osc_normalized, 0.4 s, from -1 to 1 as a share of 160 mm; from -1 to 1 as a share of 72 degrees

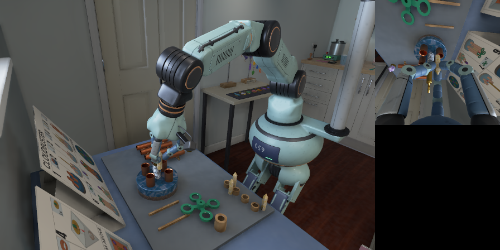R 640 56 172, 5 -30 -95, 88 -44 18, 9, tips 0 -12 146, 12 6 146, -10 6 146. Base. Camera 896 515 509, -54 -72 -43, -80 60 1

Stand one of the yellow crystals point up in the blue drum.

[0.062, -0.231, -0.165, 0.023, 0.024, -0.030, 1.00, 0.000, 0.000, 0.000, 0.000, 0.000, 0.000, 0.000, 0.000, 0.000, 0.000, 0.000, 0.000]
